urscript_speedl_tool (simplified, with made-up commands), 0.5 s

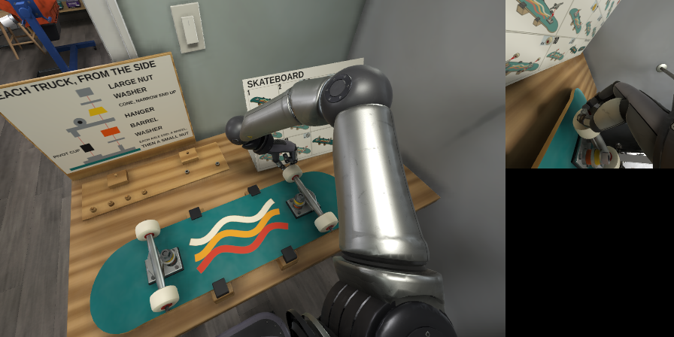R 105 527 420, 31 92 -25, 90 -20 38, 3, tips 12 27 104, 13 48 106, 6 37 54, -8 34 48. Base. Head -25 52. Camera 635, 0 79 62, 100 0 0

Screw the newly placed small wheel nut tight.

speedl(in_tool([0.000, -0.004, 0.000, -0.81, 0.01, 0.31]), a=5)
rq_move(255)
set_thumb([0.000, 0.000, 0.000])
set_index([0.000, 0.000, 0.000])
set_middle([0.000, 0.000, 0.000])
set_ring([-0.002, 0.002, -0.002])
set_base([0.000, 0.000, 0.000])
set_head([0.00, 0.00])
